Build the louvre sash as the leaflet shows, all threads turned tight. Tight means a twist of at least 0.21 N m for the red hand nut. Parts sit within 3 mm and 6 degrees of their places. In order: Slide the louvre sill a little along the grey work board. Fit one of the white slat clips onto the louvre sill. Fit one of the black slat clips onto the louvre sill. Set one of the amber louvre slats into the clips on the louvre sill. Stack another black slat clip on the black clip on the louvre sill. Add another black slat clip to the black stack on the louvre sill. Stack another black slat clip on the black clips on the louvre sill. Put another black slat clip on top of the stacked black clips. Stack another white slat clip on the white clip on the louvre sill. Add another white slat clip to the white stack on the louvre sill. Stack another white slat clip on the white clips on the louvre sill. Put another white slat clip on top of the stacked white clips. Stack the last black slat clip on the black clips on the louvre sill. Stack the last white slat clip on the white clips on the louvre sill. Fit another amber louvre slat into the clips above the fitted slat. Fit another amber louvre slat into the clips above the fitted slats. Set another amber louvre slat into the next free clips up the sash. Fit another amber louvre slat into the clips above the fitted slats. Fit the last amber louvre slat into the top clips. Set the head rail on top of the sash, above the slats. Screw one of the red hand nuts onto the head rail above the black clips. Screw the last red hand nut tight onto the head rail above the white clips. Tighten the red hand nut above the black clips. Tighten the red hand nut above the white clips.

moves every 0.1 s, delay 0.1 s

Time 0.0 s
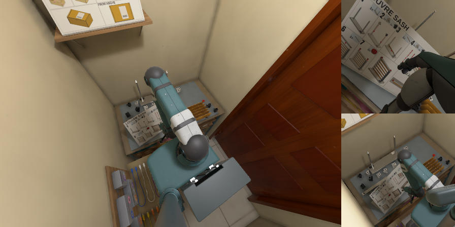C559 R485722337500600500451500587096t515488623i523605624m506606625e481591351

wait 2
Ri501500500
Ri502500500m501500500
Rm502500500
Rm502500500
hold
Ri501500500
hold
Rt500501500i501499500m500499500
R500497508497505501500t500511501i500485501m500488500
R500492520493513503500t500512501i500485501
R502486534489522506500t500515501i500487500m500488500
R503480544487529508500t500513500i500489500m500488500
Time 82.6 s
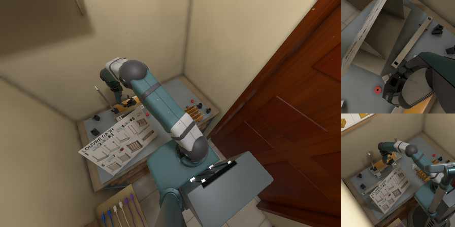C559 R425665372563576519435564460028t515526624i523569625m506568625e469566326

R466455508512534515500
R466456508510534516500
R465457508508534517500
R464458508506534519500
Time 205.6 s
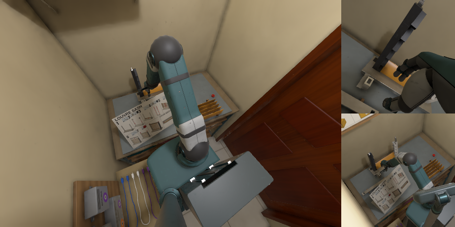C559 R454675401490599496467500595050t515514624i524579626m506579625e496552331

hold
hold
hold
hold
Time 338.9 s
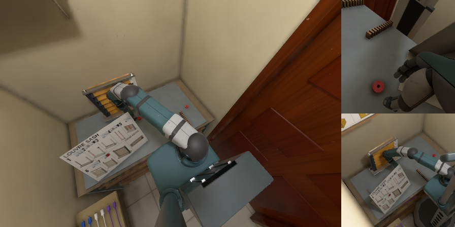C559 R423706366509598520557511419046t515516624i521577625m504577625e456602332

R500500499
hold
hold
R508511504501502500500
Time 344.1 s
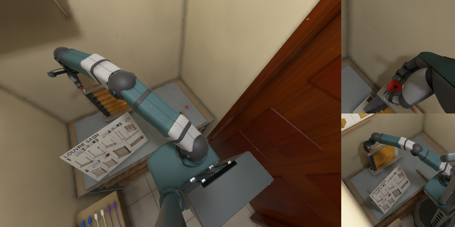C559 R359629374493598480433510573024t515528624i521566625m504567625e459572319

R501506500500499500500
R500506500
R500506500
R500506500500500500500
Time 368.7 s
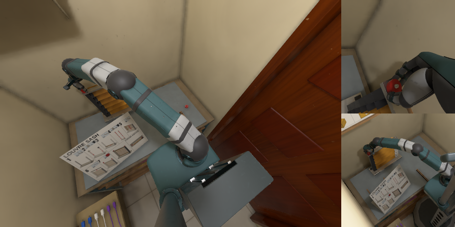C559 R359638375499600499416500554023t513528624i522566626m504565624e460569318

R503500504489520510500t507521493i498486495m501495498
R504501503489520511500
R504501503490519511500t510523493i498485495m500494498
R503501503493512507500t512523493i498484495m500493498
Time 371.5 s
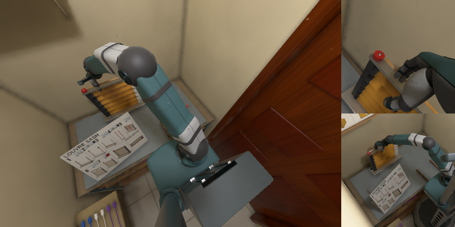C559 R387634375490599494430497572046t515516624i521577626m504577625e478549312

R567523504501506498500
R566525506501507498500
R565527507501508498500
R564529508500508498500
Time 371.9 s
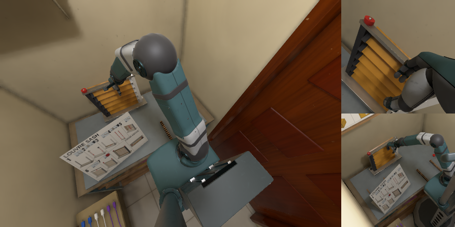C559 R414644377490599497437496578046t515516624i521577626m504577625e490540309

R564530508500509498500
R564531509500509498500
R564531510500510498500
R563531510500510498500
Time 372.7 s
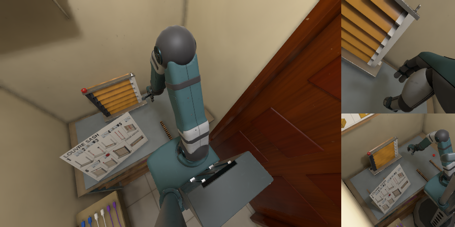C559 R465669384493600500463497593046t515516624i521578626m504577625e502540318

R563532511500513498500
R564532511500514498500
R564533511500514498500
R564533512500514498500
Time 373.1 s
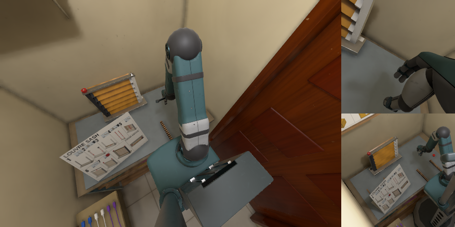C559 R490683387496600501481498598046t515516624i521578626m504577625e508546330

R564533512499514498500
R565533511499514498500
R565533511500514498500
R563532511500513498500
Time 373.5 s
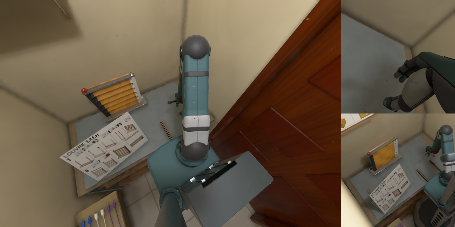C559 R515696392498600500501500600046t515516624i521578626m504577625e519556342

R559530511500512498500
R549524509500510498500
R536517506500507499500
R521509503
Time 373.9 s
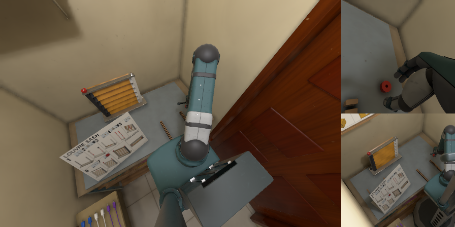C559 R536707395499600500516500599046t515516624i521578626m504577625e532567350

R509503501500501499500
hold
hold
R495511508500499500500
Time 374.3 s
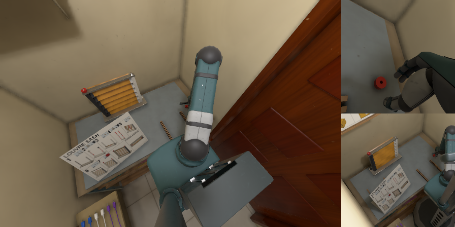C559 R540709396500600500518500598046t515516624i521578626m504577625e535569351

R490521515500497500500
R489525515500497500500
R493522511500498500500
R496519505
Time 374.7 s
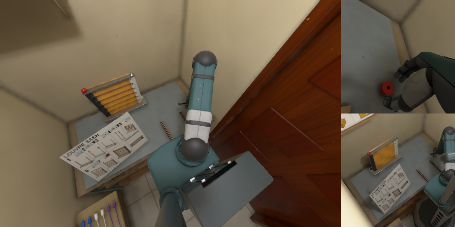C559 R537716401500600500515500599046t515516624i521578626m504577625e534576355

R498516502t500506500i500494500m500494500
R499510500t500512500i500488500m500488500
R500505500t500512500i500487500m500488500
Rt500504500i500498500m500496500
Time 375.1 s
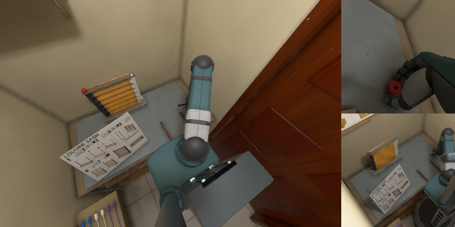C559 R536722402500600500514500599028t515525624i521568626m504568625e533583358

Rt501505499i500496499m500499499
Rt502514496i500492497m500497498
Rt502521493i499485495m500493497
R499498500t502520494
R496486501500499500500t502520494i499484496m500492498
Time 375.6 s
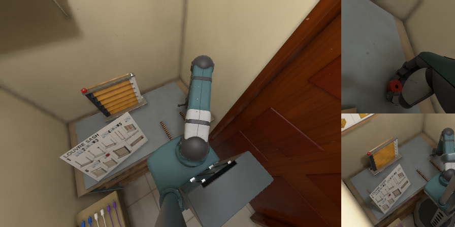C559 R536722402500600500514500599024t515528624i521567625m504567624e533583358

R491473502500498500500
R478462503500495500500
R464457505500492500500t502521493i499485495
R454454506500489500500
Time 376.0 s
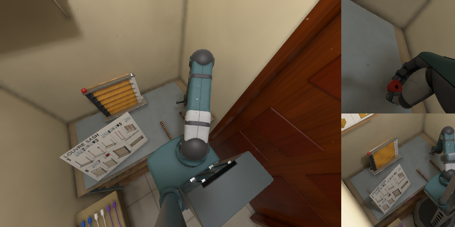C559 R530711403500600500509500600023t515528624i521566626m504566625e530574355

R450452507500489500500
R449451507500489500500
R449452507500489500500
R448452507500489500500
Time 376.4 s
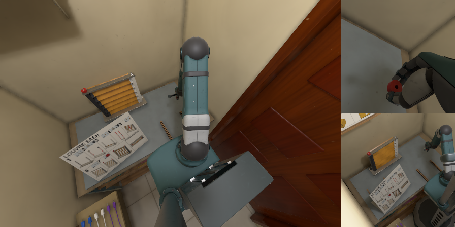C559 R510691405500600500493500600023t515528624i521566625m504566625e519559345

R448452507500490501500
R448452507500490501500
R448453507500490500500
R447453506500490500500
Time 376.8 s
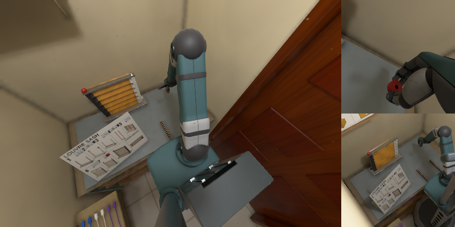C559 R490671408500600501478499598023t515528624i521566625m504566625e511548332

R447453506500490500500
R446454506500490500500
R446455506500491500500
R444457506500491500500
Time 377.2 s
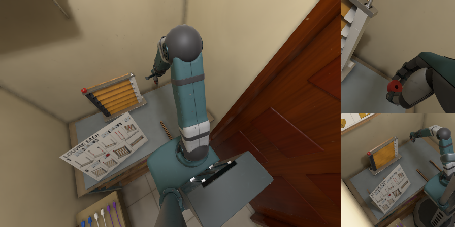C559 R469652411500600501464500593023t515528624i521566625m504566625e506542323

R443459505500491500500
R441462505500491500500
R440465505500491500500
R444471504500492500500
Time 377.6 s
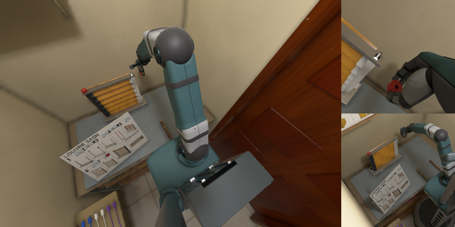C559 R446635414500600500452500588023t515528624i521566625m504566625e501542321

R451477503500493500500
R466490502500495500500
R480500501
R491504500
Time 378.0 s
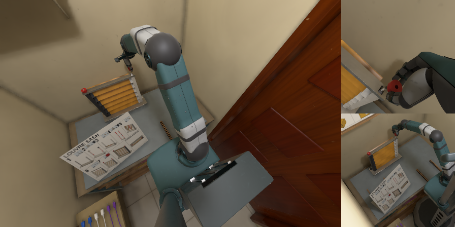C559 R429628415501600500445501583023t515528624i521566625m504566625e494546323

hold
hold
hold
hold
R500502500
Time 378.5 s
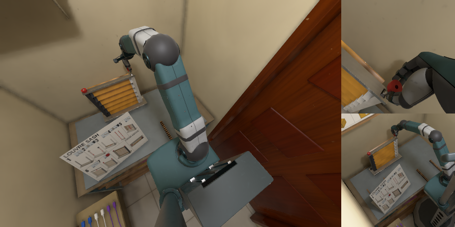C559 R427629415500600500444500583023t515528624i521566625m504566625e492547324

R501504500t501521494m501494498
R501506500
R500506500
R500506499
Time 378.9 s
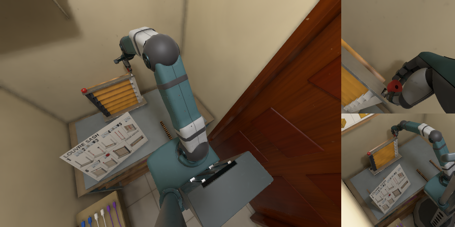C559 R427630415500600500444500583024t514527624i521566625m504566625e492547324

R500505499
R500505500
R500506500
R500507500500500500500
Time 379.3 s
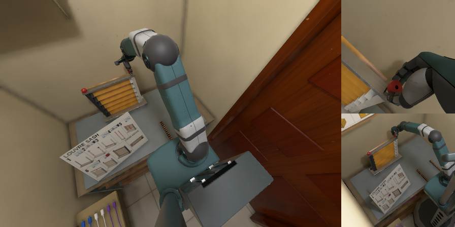C559 R427632415500600500444500583024t513527624i521565625m504566625e492548325

R500507500
R500500500t504522493
hold
hold
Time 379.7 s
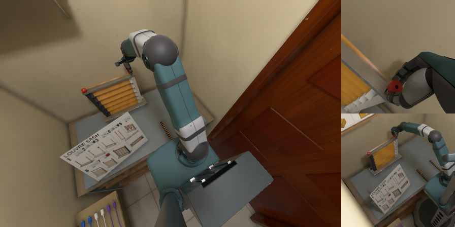C559 R427633415500600500444500583023t513527624i521565625m504566625e492548325

hold
hold
hold
hold
R501501500
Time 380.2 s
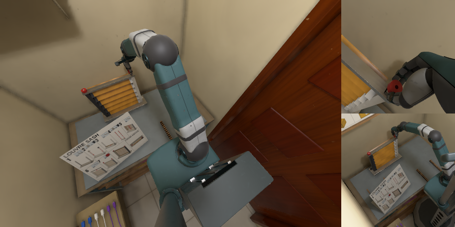C559 R427633415500600500444500583024t513527624i521565625m504566625e492548325

R500502500
hold
R500502499
hold
R500502499
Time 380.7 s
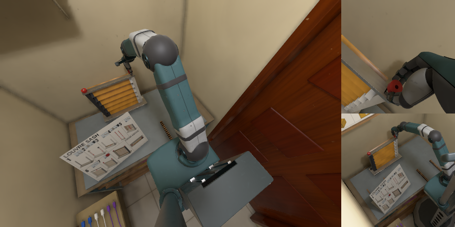C559 R427633415500600500444500583023t513527624i521565625m504566625e492548325

R500502499
hold
R500502500t505521493
hold
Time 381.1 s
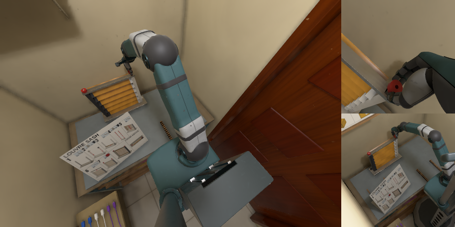C559 R427634415500600500444500583023t513528624i521566625m504566625e492548325

R500501499
R500501499
R500502499
R500503499
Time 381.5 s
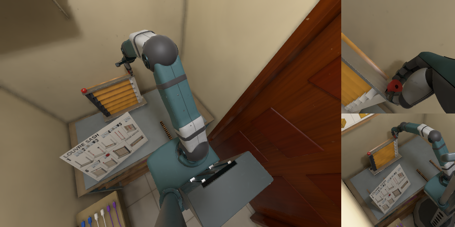C559 R427635415500600500444500583023t514528624i521566625m504566625e492548325

hold
hold
R500501499
R500502499
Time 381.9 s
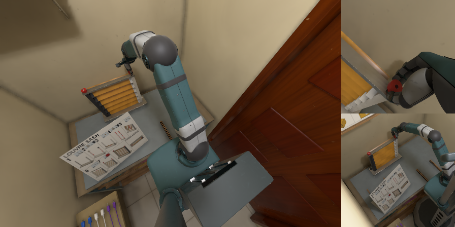C559 R427635415500600500444500583023t514528624i521566625m504566625e491549325

hold
R499501499
R499501499
hold
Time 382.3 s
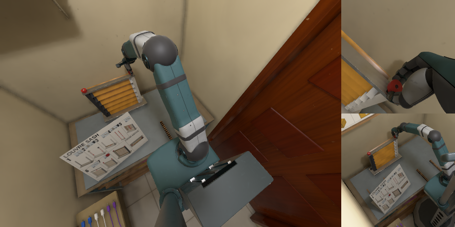C559 R427636415500600500444500583023t514528624i521566625m504566625e491549325

R500501499
R500502499
hold
hold
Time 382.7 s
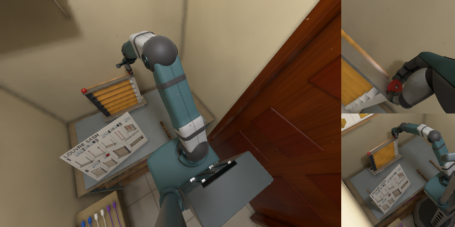C559 R427637415500600500444500583023t514528624i521566625m504566625e491549325

R500500499
R499502499
hold
R500503499
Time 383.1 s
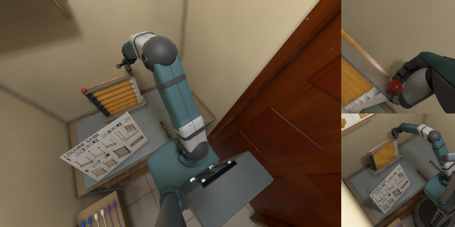C559 R427637415500600500444500583023t514528624i521566625m504566625e491549326

hold
R499502499
hold
R499503500
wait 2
R500502500
R499501500
R499500500
R500501500
R500500500
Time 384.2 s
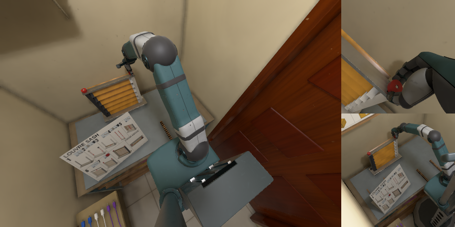C559 R427637415500600500444500583024t514528624i521566625m504566625e491549326

R500499499
R500500498
R500499498
R499499500
hold
R499501500
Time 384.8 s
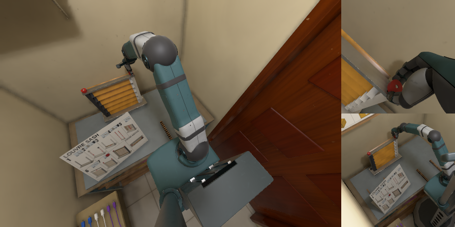C559 R427637415500600500444500583024t514528624i521566625m504566625e491549326

R499502501
R500503500
R500504500
hold
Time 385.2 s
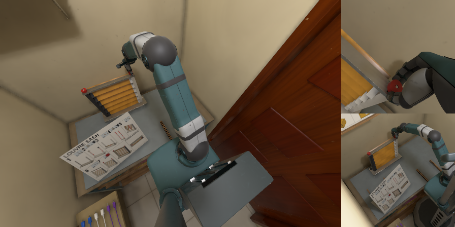C559 R427637415500600500444500583023t514528624i521566625m504566625e491549326

R499503500
R498502500
R499502500
hold
R500503501
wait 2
R499501501
hold
R499501502
R501500502t505522494i500486496m500494498
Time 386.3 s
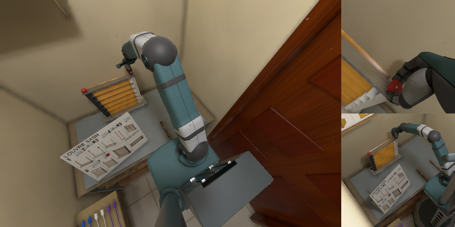C559 R427637415500600500444500583024t514527624i521566625m504566625e491549326

R500500501
R500501500
R500502500
hold
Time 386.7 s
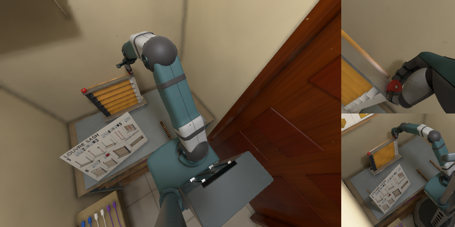C559 R427637415500600500444500583023t515527624i522566625m504565625e491549326

R500503500
R500503501
R501502500500500500500
R502501500
hold
R501500498
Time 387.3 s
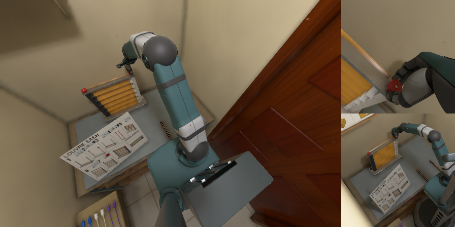C559 R428637415500600500444500583023t516528624i522566625m504565625e491549326

R501500498
R502500499
R501499498
R499500499t503519493i498483494m500493497
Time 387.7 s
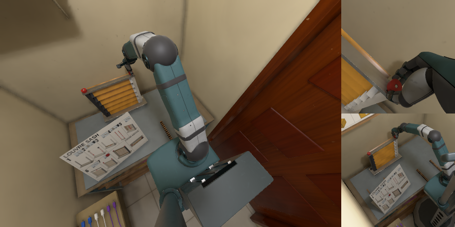C559 R428637415500600500444500583023t516529624i522567626m504566625e492549325

hold
R500502499
R500503500
R500503500
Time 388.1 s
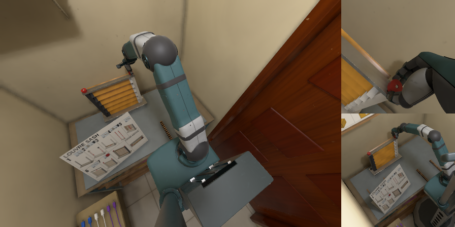C559 R427637415500600500444500583023t515528624i521567625m504566625e491549326

R500504500
hold
Rt503521493i500485495m501494498
hold
hold
R500503500
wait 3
R500502499
R500502498
R499501497
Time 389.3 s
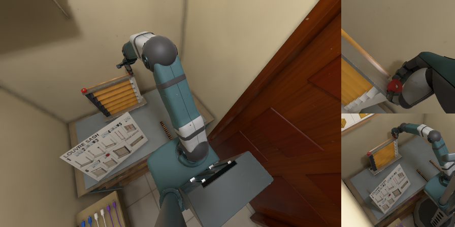C559 R427637415500600500445500583023t515528624i522566625m504565624e491549326

R498501497
R498500497
R498499498
R499500499
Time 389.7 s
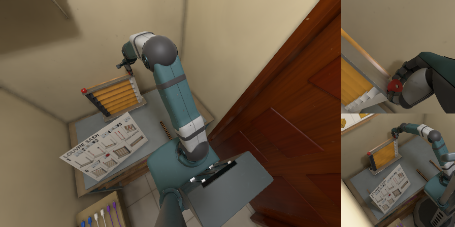C559 R427637415500600500445500583023t514529623i522567625m504566625e491549325

R499502500
hold
R499503499
hold
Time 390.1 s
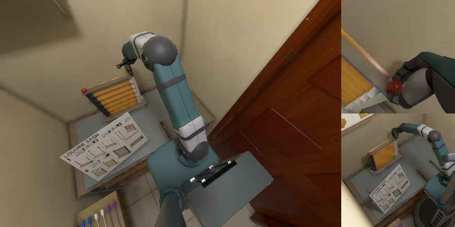C559 R427637415500600500445500583023t514529623i522566625m504566625e491549326

R498502499
R497501500
R498502500
R499502500
R499503500
hold
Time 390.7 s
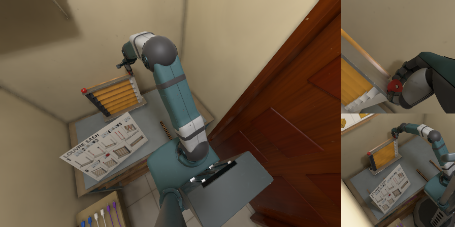C559 R427637415500600500445500583023t514528623i522566625m504566625e491549326

R499503500
R498502501t505521494
R498501500
R499502500
hold
R499503500
R500504500
R499503500
R499502501
hold
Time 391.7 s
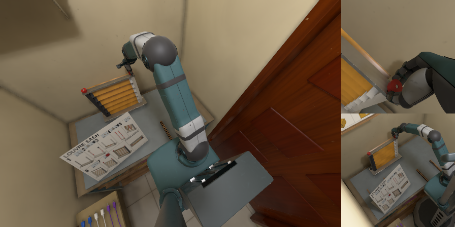C559 R427637415500600500444500583023t515528624i522566625m504565624e491549326

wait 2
R500502501
R500503501
R500502501
R499501502
hold
R499500503
R500500501
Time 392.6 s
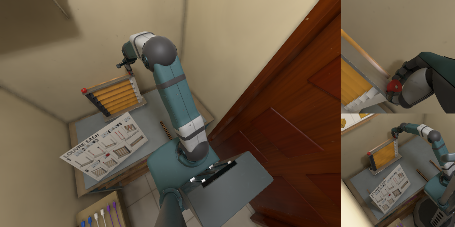C559 R427637416500600500444500583023t515527624i522565625m504565624e491549327

R501501500
Rt503523493i498486496m500496499
R501502501
R500503501
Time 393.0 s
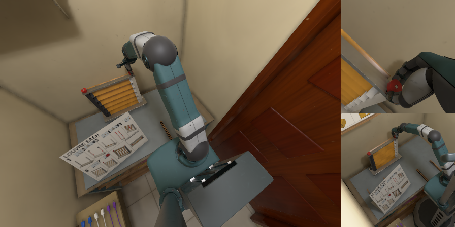C559 R427637416500600500444500583023t516528624i521566625m504565625e491549326

hold
R501503502
R502501502
R501501501
R501502501
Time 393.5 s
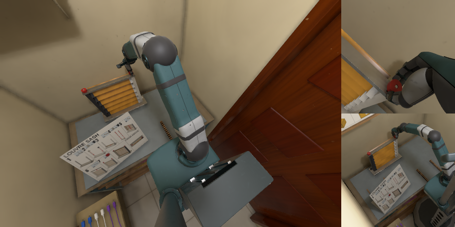C559 R427637416500600500444500583023t516528624i521566625m504565625e491549326

R501503501
Rt502521493
R501504500
R501503501
R502502501
R503502501
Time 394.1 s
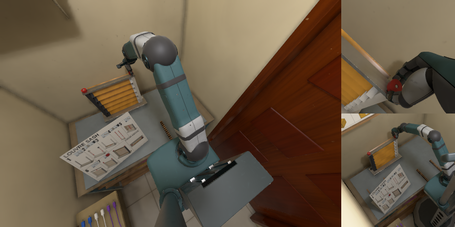C559 R427637416500600500444500583023t516528624i520567625m504565625e491549326

R503501500
R502500500t501520493i500484495
hold
R501502501
hold
